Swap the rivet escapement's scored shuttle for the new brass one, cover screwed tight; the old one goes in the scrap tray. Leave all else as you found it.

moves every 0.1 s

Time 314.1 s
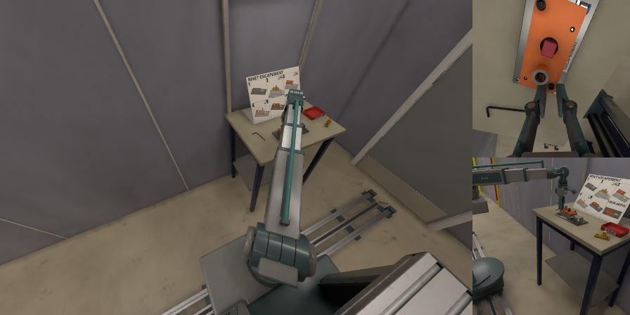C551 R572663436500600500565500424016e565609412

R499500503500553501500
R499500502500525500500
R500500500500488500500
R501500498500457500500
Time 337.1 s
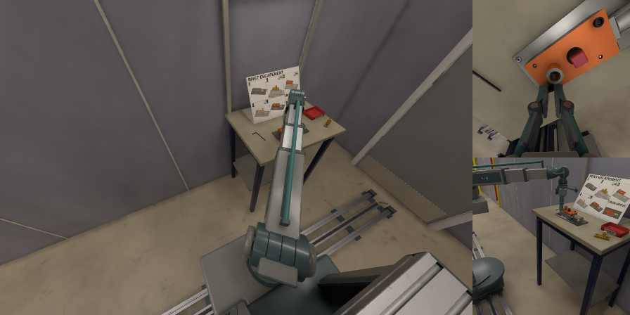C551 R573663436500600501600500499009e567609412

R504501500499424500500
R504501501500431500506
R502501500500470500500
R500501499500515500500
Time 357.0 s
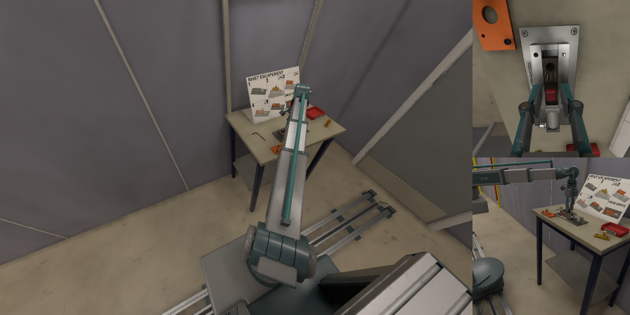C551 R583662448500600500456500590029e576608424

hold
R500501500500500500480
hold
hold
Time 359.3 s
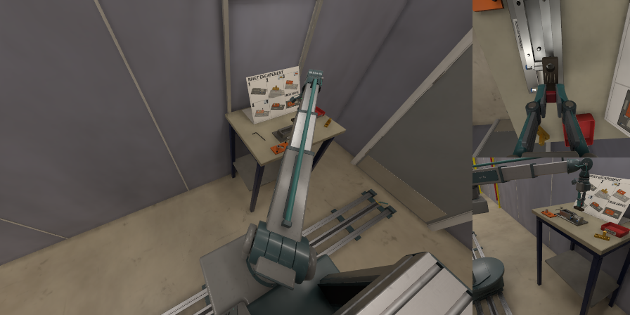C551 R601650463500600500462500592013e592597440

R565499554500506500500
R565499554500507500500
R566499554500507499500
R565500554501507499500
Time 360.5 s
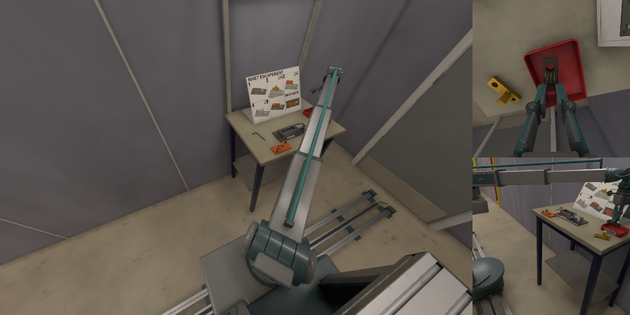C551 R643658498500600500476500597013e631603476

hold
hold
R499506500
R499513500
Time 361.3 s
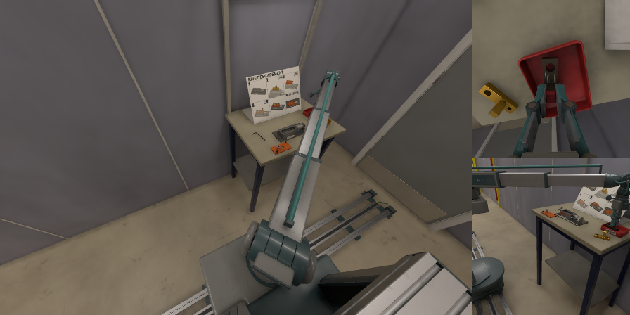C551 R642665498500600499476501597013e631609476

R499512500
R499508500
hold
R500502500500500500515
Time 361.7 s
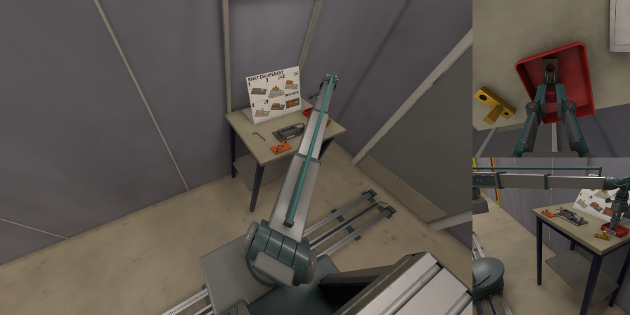C551 R642668498500600499476501597013e631612476

hold
hold
hold
hold
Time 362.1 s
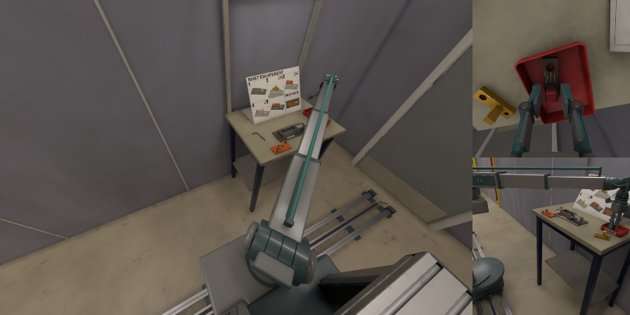C551 R642668499500600500476500597028e631613477

hold
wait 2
R500486499
R500473499500502500500
R502466497500509500500
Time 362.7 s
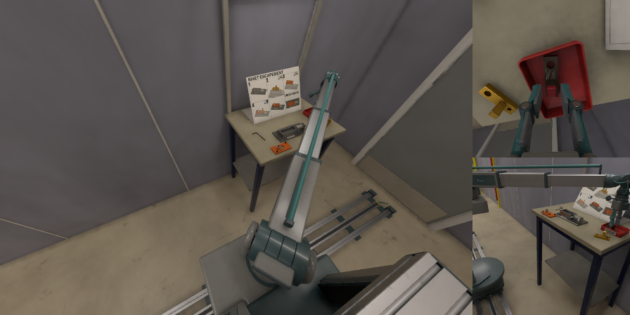C551 R642663498500600500478500597028e631610476

R504471494500519500500
R508480489500532500500
R510489485500544500500
R512495482500552500500
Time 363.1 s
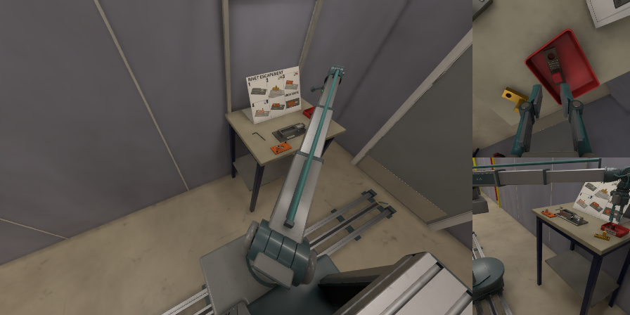C551 R644657495500600500513500599028e633603474

R513498482500555500500
R514499481500556500500
R514499481500557500500
R514500481500557500500
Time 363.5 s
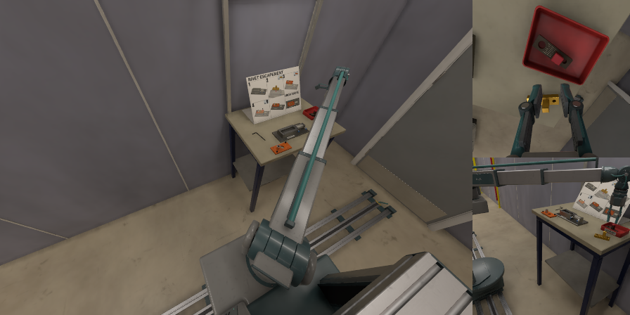C551 R649657489500600500568500573028e636602468

R513500481500557500500
R514500481500557499500
R514500481500557499500
R514500481500557500500
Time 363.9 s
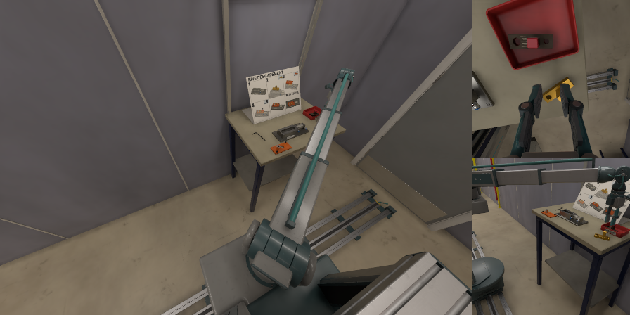C551 R653657483500600500598500519028e640602462

R513500481500557500500
R513500481500557500500
R513500482500555500500
R511502485500546500500
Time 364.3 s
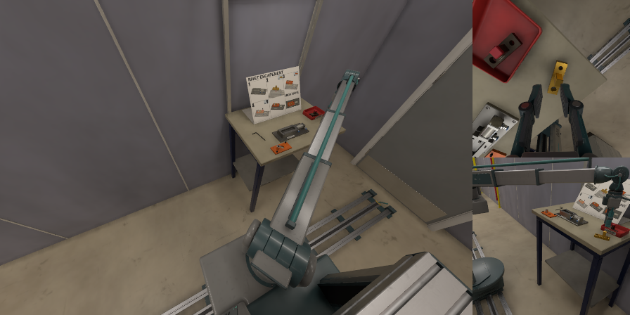C551 R658657477500600500591500458028e644602457

R508504489500534500500
R504504494500520500500
hold
hold
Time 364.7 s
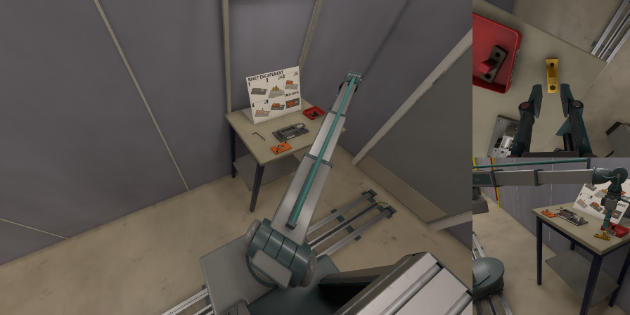C551 R659658475500600500579500439028e645603454

hold
hold
hold
R502508500500501500500
R503515501
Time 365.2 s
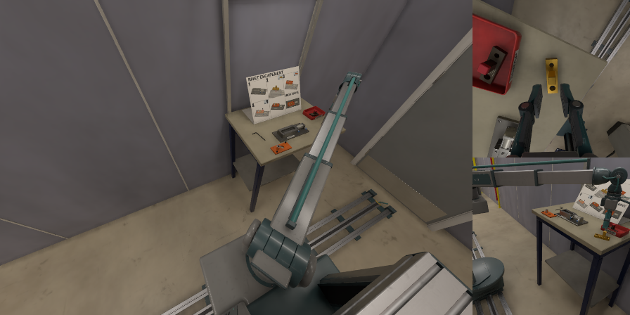C551 R659659475500600500578500438028e645604454

R504522501
R502524501
R501524500
R500521500
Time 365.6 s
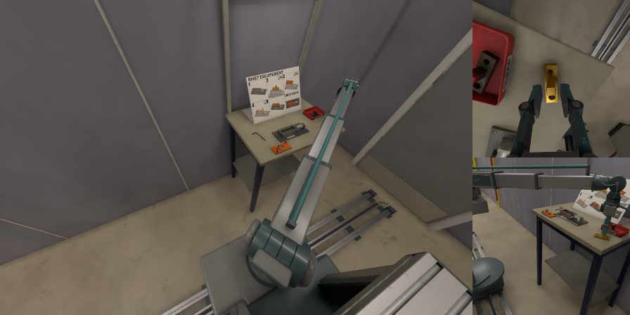C551 R660666475500600500578500438028e646610454

R500515500
hold
hold
R500501500500500500480
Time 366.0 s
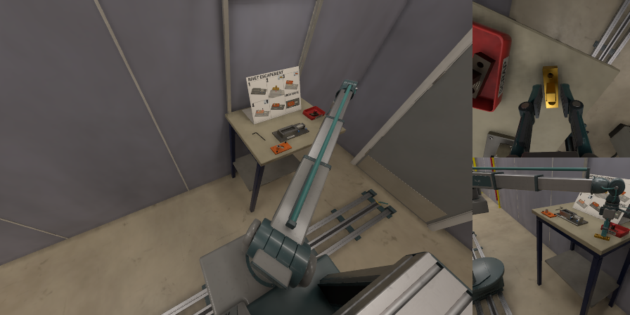C551 R660669475500600500578500438028e646614454

hold
hold
hold
hold
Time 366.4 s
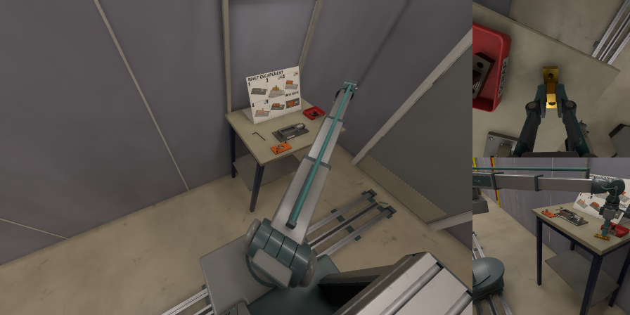C551 R660669475500600500578500438014e646614454

hold
hold
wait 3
R500485500
R500470500
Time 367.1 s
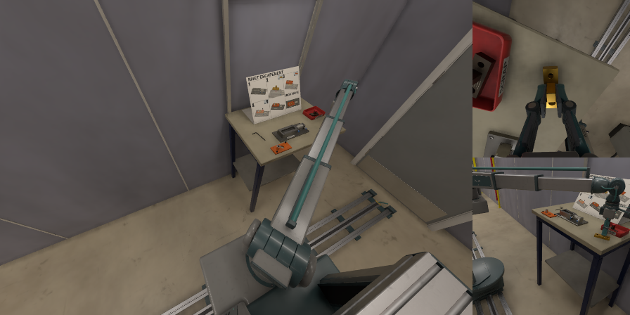C551 R660668475500600500578500438013e646613454

R498453499
R493447497500501500500
R475456491499504500500
R454470484498508499500
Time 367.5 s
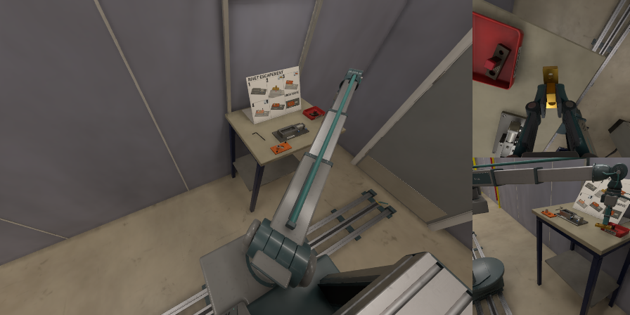C551 R656653474500600500577500436013e644600453

R435484478497511498500
R424493475497512498500
R421497473497513498500
R419499472497513498500
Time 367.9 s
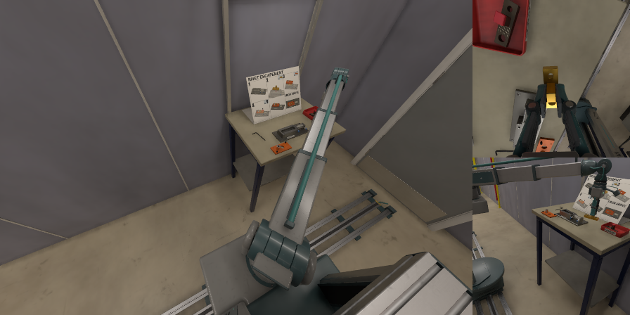C551 R633650466502600496567496426013e623597447

R419499472497513497500
R420499472497513497500
R420499472497513497500
R420499473498513497500
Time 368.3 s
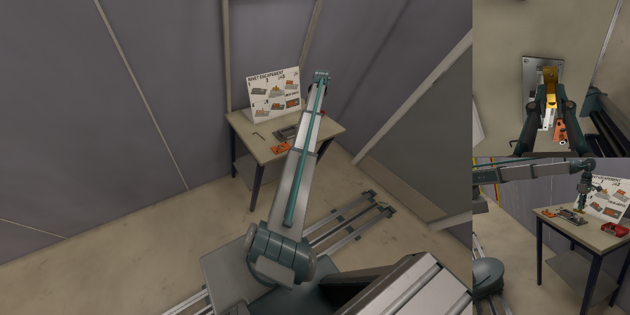C551 R607650457505600493556491417013e598597439

R422500473498513497500
R428503475498512497500
R446511481499509498500
R465518488499506499500
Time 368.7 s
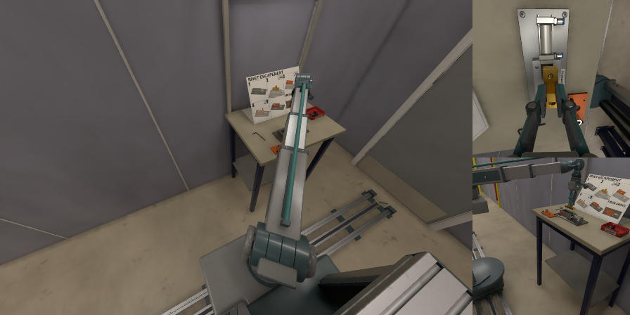C551 R587651450508599491546488412013e576599432

R483517494
hold
R498503499500500500500
hold
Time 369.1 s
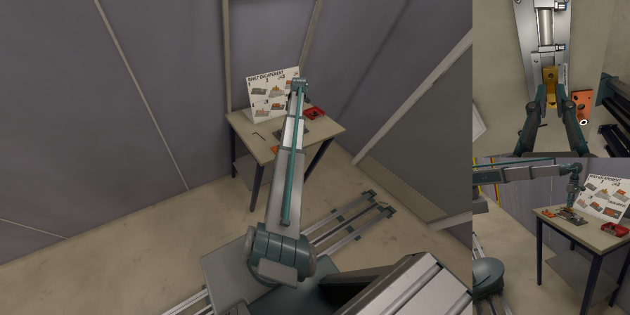C551 R583656448508599490543488411013e572603430

R500500500
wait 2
R500501500
R500504500
R500506500500500501500
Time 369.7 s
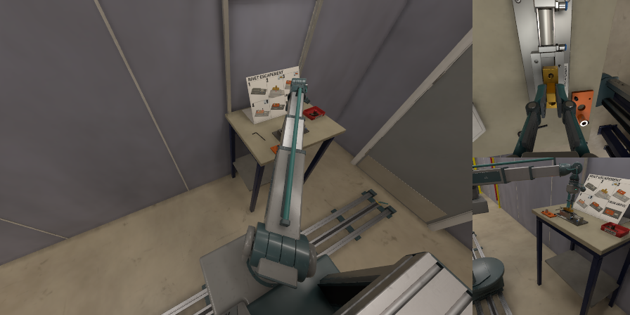C551 R583657448508599490543488411013e572603430

R500507500
R500507500
R499505500
R499503501
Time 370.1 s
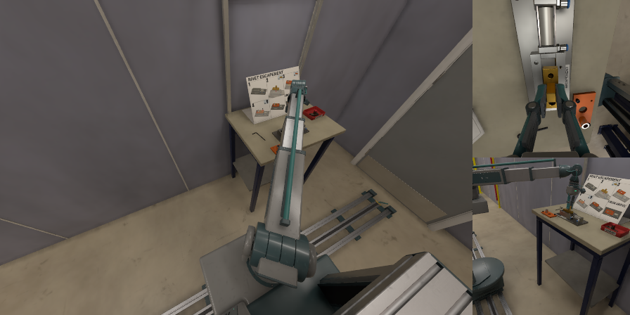C551 R583659448507599490543488411013e572605430

R498501502
R499500503
R499500503501500501500
R500500501504500502500
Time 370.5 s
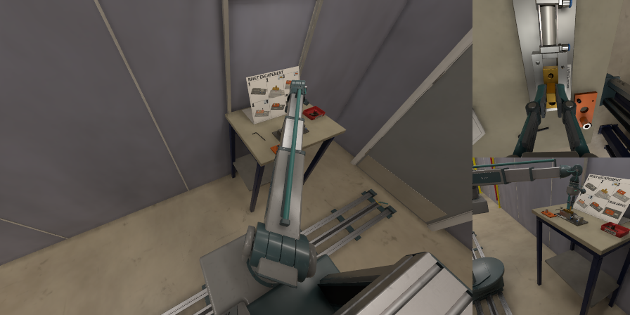C551 R582659449507599490543488411013e572606431

R500501499507500503500
R501502498509500504500
R501503498509500504500
R501503499506500504500
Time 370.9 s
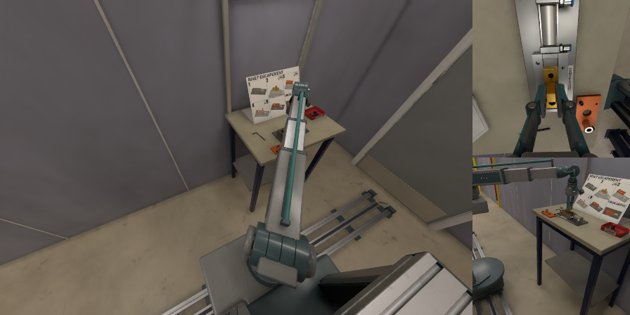C551 R583660448503600498544496410013e574606426

R501504499503500504500
R501505500500500503500
R501506500
R500506500
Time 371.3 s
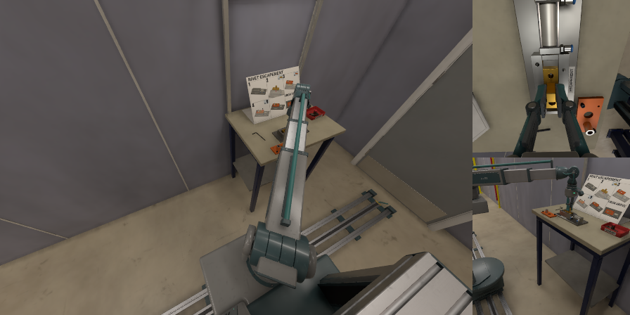C551 R583662448500600499544500410013e576608425

R500505500
hold
hold
R500502500500500500515
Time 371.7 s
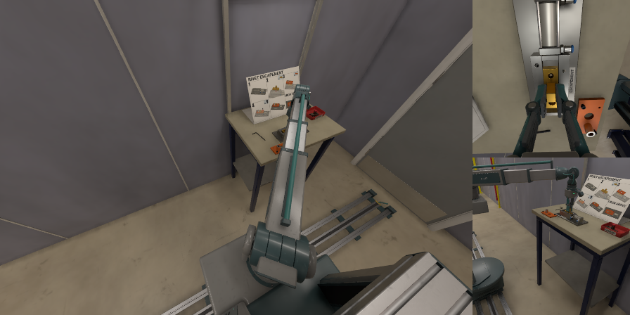C551 R583663448500600500544500410013e576608425

hold
hold
R500500500
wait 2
R500498500
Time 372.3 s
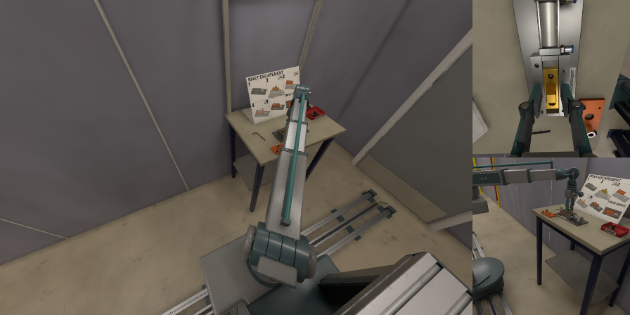C551 R583663448500600500544500410029e576609425

R500489500
R499478498500500500540
R494472487
R486473473
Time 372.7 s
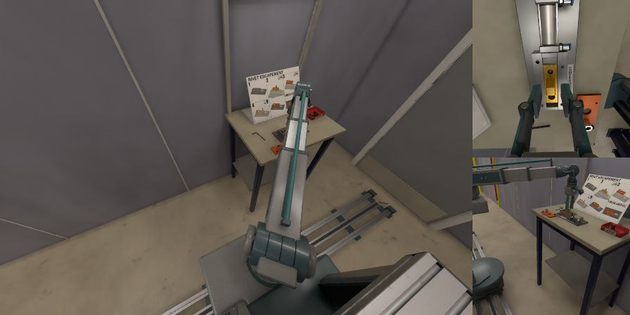C551 R583658447500600500544500410033e575604424

R478481456
R472489445
R469496438
R468501437
